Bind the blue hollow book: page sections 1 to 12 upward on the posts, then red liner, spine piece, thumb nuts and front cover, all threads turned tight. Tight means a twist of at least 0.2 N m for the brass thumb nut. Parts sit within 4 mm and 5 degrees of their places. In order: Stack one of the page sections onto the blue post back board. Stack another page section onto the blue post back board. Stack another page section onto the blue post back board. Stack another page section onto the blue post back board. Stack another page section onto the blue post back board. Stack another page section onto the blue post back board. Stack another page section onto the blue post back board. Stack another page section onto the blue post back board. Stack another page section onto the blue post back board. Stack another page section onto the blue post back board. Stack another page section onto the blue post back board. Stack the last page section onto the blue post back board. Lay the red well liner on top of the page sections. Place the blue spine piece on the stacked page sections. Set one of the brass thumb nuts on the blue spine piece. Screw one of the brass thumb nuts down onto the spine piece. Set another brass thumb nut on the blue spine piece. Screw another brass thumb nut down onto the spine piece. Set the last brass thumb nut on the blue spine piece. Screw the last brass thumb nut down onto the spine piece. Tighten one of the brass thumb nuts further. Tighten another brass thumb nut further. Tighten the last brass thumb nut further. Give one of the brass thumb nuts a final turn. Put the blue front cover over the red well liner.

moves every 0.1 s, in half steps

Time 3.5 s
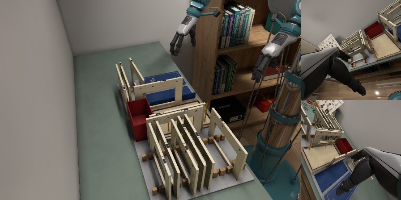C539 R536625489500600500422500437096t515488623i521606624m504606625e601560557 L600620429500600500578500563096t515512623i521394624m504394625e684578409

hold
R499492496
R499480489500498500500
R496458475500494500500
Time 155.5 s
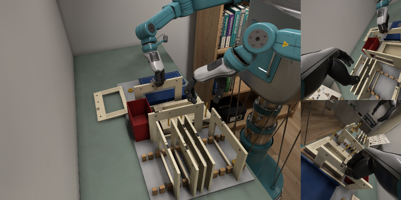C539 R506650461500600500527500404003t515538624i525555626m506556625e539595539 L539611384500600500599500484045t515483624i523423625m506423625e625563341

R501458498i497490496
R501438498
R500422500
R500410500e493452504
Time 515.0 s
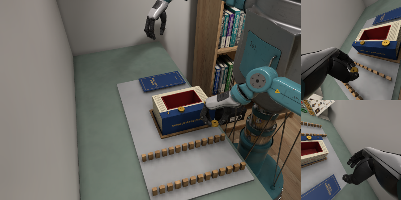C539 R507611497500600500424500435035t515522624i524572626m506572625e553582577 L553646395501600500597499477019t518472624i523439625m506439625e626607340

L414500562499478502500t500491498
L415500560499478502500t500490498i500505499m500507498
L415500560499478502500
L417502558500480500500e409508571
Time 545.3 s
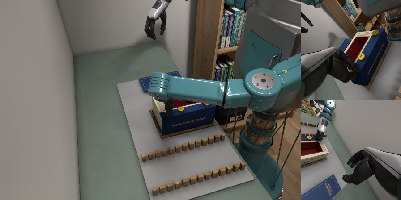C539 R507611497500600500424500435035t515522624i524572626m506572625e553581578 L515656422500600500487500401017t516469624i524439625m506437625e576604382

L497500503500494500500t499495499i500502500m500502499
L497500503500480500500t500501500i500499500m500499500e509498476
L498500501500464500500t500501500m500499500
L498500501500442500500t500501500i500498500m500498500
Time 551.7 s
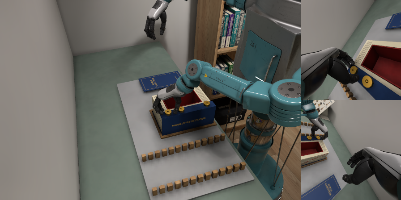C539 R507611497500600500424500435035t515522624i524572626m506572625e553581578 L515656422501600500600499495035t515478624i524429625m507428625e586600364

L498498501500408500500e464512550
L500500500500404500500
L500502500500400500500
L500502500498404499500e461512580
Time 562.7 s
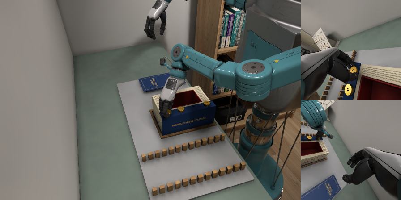C539 R507611497500600500424500435035t515522624i524572626m506572625e553581578 L514656422500600501546500589020t515471625i524437626m507437626e572600389

L500500500500502500500t500501499i500502499
L500502500500504500500t501493497i499506498m500503498
L500502500500508500500t502485495i499510497m499507496
L502500501500526500500t502478493i498512496m499509495
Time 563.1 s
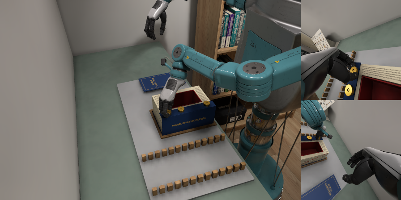C539 R507611497500600500424500435035t515522624i524572626m506572625e553581578 L514656422500600500550500586018t515471624i524439626m506438625e573600388

L502500501500550500500
L500500500500576500500i498511496m500509496e524482436
L500500500500596500500
L500500500501606498500
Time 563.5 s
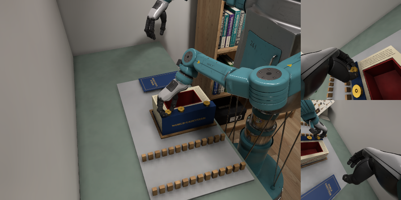C539 R507611497500600500424500435035t515522624i524572626m506572625e553581578 L514657423500600500585500552016t516470624i524439625m506438625e577598376

L500500500501608498500e546482426
L500500500502602501500
L501500498502596501500
L501500498501586498500
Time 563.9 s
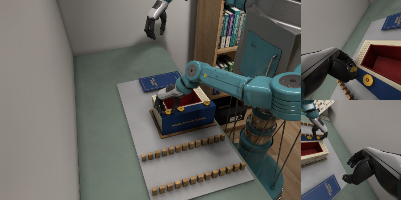C539 R507611497500600500424500435035t515522624i524572626m506572625e553581578 L514656422500600500596499472016t517470624i524439625m506438625e586595363

L500500500500578500500e507486490
L500500500502570501500t498480493
L498500499502566501500
L498500499500568500500
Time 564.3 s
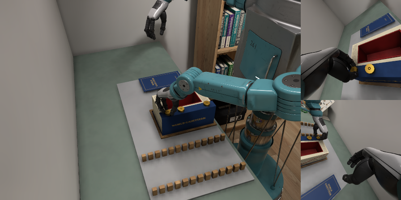C539 R507611497500600500424500435035t515522624i524572626m506572625e553581578 L514657422500600500570500429016t517469624i524439625m506438625e587594362

L498500499500572500500
L498500499500576500500
L500500500500580500500
L500500500500574500500
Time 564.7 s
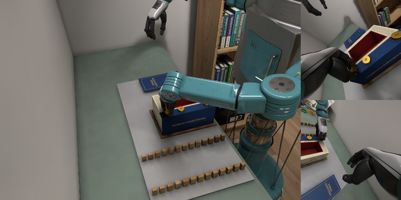C539 R507611497500600500424500435035t515522624i524572626m506572625e553581578 L514657422500600500523500403016t517469624i524439625m506438625e582600369

L500500500500560500500
L500500500500536500500t497481493i498512496m500508497
hold
hold
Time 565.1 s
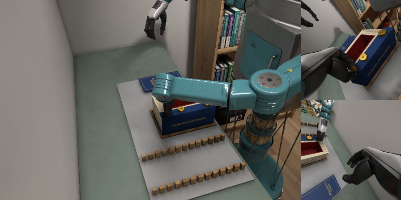C539 R507611497500600500424500435035t515522624i524572626m506572625e553581578 L514657422500600501501501400016t517469624i525439625m506438625e578601377

hold
hold
Lt496481494
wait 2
R502504494500494500500 Lt498490497i499506498m500504498
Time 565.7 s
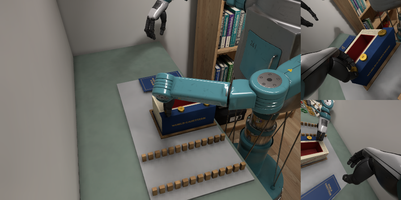C539 R507611497500600500425500434035t515522624i524572626m506572625e553581578 L514657422500600500502500400016t517469624i525439625m506438625e578601377

R505508485500488500500 Lt501500500i500499500m500501500
R509512471500480500500 Lt500501500m500499500
R512518460500470500500 L501496498t500501500i500498500m500498500
R512522454500466500500 L501484498t499502500i500498500m500498500
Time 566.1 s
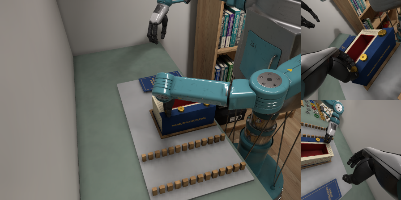C539 R509614490500600500437500422035t515522624i524572626m506572625e551582575 L514656422500600500501500400021t518471624i525436626m506436625e578601377

R515524452500464500500 L500474500t499502500i500498500m500497500
R515522450500462500500 L500474500t499507500i499491500m500493500e499480496
R515524450500462500500 L501478498t499506500i499492500
R515524450500464500500 L505474491500492500500t499504500i499495500m501495500
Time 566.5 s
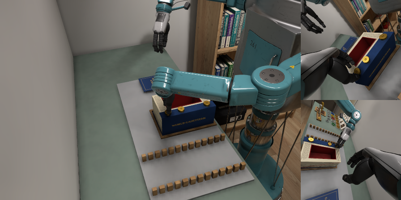C539 R512619479500600500461500408035t515522624i524572626m506572625e546585569 L515651422500600500502500400033t516477624i524428626m506429625e578598376

R515524450500464500500 L508464486500484500500
R516522448500462500500 L516460476500476500500t499501500
R516524448500462500500 L520464468500468500500
R515524450498464499500 L523466465500464500500
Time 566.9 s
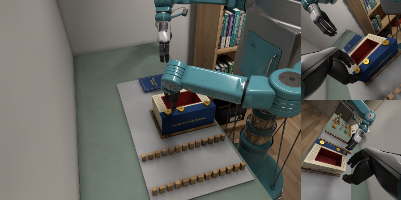C539 R515623470500600500484500401035t515522624i524572626m506572625e541588560 L517643417500600500518500402035t516478624i524428626m507428625e584594366

R515524450498464499500 L523468465500464500500
R515522452500464500500 L523466465500464500500e547472449
R515524450500464500500e483510447 L523466465500462500500e548468454
R515524450500462500500 L523466465501462498500
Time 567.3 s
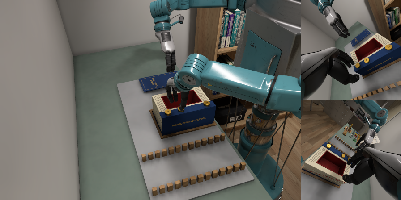C539 R518629458501600500514500401035t515522624i524572626m506572625e537592549 L523635409500600499548500412035t516478624i524428626m507428625e594588355

R515522450499462502500 L523466465502464499500
R515524450499464502500 L523466465502464501500
R513524450500464500500 L523464465500464500500
R513522450500464500500 L523466465500464500500
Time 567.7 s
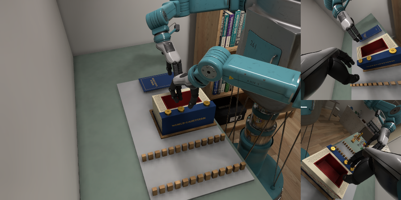C539 R521634447500600500541500409035t515522624i524572626m506572625e534595535 L528628402500600500569500428035t516478624i524428626m507428625e603583347

R515524452500464500500 L523466465500462500500
R515524452500464500500 L523466465500462500500
R515524450500462500500 L521466465501464498500e541474483
R516522448499462502500 L521466465501464498500
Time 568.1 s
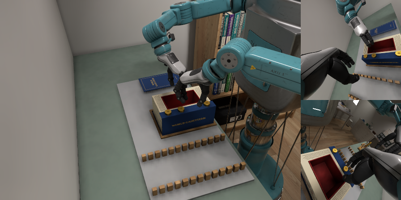C539 R524639437501600500565500424035t515522624i524572626m506572625e535598519 L532621394500600500586500450035t516478624i524428626m507428625e613579343

R515524450499464502500 L523464465500462500500
R514524454500466500500 L523464465500462500500
R512528460500470500500 L523466465500464500500
R509532471499478502500 L519472470498470499500
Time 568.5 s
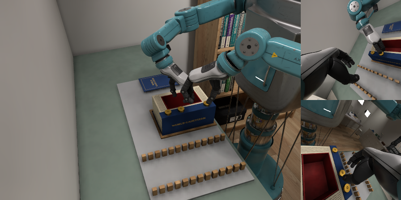C539 R527645427501600500581499441035t515522624i524572626m506572625e539598501 L537613387499600500597501475035t516478624i524428626m507428625e620576340

R505536483501488502500e515500465 L515478477498476499500
R500536492e508498481 L508484486501484498500
R499532498e502504492
R500524500500500500500e501508498 L501500498500498500500
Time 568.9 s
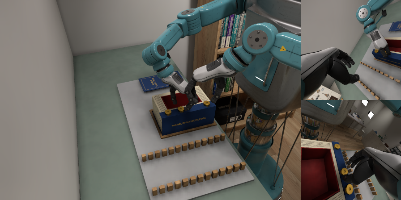C539 R527652426500600500583500444035t515522624i524572626m506572625e541599496 L539611384500600501599500484035t516478624i524428626m507428625e623574340

R500512500 L500500500
hold
hold
hold
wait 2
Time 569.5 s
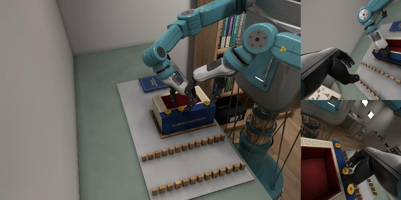C539 R527653426500600500583500444035t515522624i524572626m506572625e541600496 L539611384500600500599500484035t516478624i524428626m507428625e623574340

R499504502
R499508502498500499500
R500510500
R500512500
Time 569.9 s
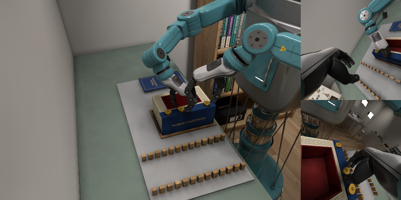C539 R527655426500600499583500444035t515522624i524572626m506572625e541601497 L539611384500600500599500484035t516478624i524428626m507428625e623574340

R500514500500498500500
R500514500
hold
R500504500
R500502500t500503500i500496500m500497500
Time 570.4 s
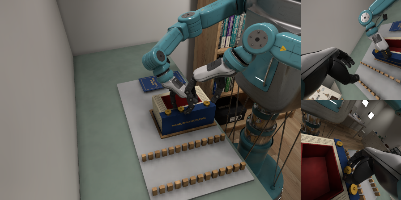C539 R527657426500600499583499445035t515522624i524572626m506572625e542602496 L539611384500600500599500484035t516478624i524428626m507428625e623574340

Rt500508500i500491500m500491500
Rt500512500i500487500m500488500
Rt500511500i500493499m500494499
Rt500498500i500493499m500494500
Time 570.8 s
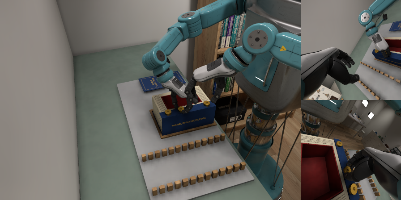C539 R527657426500600499583499445019t514529625i524563626m506563626e542602496 L539611384500600500599500484035t516478624i524428626m507428625e623574340

Rt502512496i499493497m500494497
Rt503524490i498486495m499488494
Rt505536484i497483493m499484491
Rm499485493
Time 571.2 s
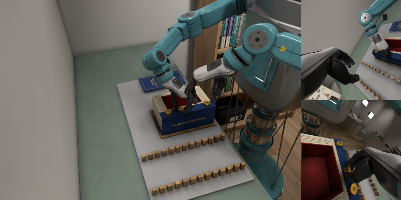C539 R527657426500600499583499445016t514530624i525561625m506560624e542602496 L539611384500600500599500484035t516478624i524428626m507428625e623574340

Ri496482493
hold
Rm500485492
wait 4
R499502502502536501500
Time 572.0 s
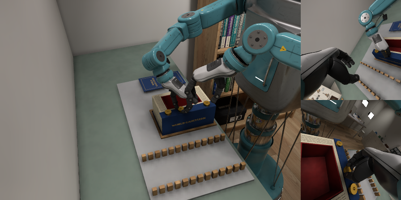C539 R527657426500600499583499445015t514531624i524562625m507561625e542602496 L539611384500600500599500484035t516478624i524428626m507428625e623574340

R499502502502564501500
R501500502498550499500
hold
R502500501500504500500
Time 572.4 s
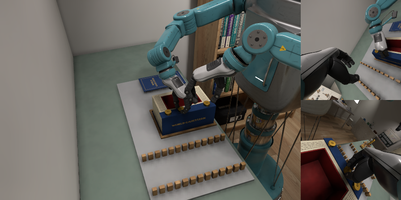C539 R527657426500600499562499422015t512531624i524561625m508561625e538604508 L539611384500600500599500484035t516478624i524428626m507428625e623574340

Rt508533486m498483492
hold
R500502500500506500500e498492506
R500502500502540501500t509533485
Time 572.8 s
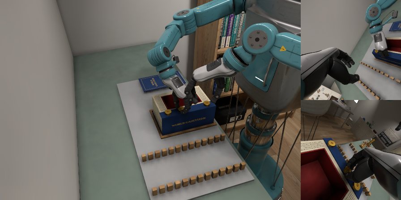C539 R527657426501600499561499421015t513531624i524561625m508561625e538603508 L539611384500600500599500484035t516478624i524428626m507428625e623574340

R500502500502574501500
R502500501500560500500
R502502501498526499500
hold
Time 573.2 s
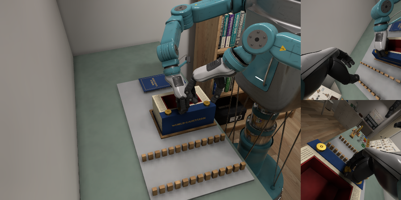C539 R527657426500600499528499404016t514530624i524561625m507561625e536601517 L539611384500600500599500484035t516478624i524428626m507428625e623574340

hold
R502502501502532501500
R502502501502562501500
R502502501500564500500
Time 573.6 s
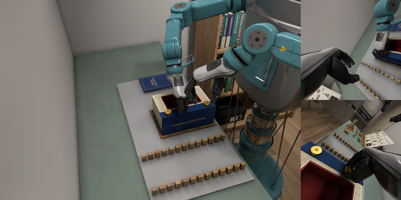C539 R527657426500600500506500400016t514530624i524561625m507561625e535599520 L539611384500600500599500484035t516478624i524428626m507428625e623574340

R502500501498536499500
hold
hold
R502500499
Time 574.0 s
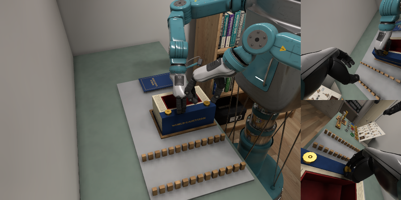C539 R527657426500600499491499400016t514530624i524561625m507561625e534597522 L539611384500600500599500484035t516478624i524428626m507428625e623574340

R502502499502514501500e501510498
R502502499502544499500e506536500
R502502501502570499500e509546497
R501500498500556500500
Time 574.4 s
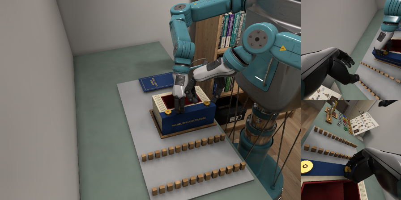C539 R527657426500600500464500407016t514530624i524561625m508561625e535603522 L539611384500600500599500484035t516478624i524428626m507428625e623574340

R501500498499526502500
Rt510534485i497483494m498483491
R501500498500502500500
R501500498500504500500
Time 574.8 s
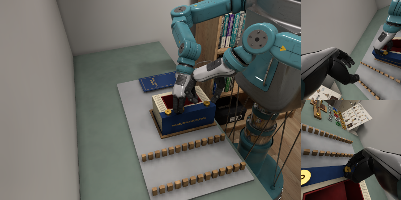C539 R527657426499600499454499411016t513530624i524561625m508561625e536604521 L539611384500600500599500484035t516478624i524428626m507428625e623574340

R502502499501528498500
R502502499502560499500t511533485i498484494m497483491
R501502498500554500500
Rt511531487i497486495m497484492
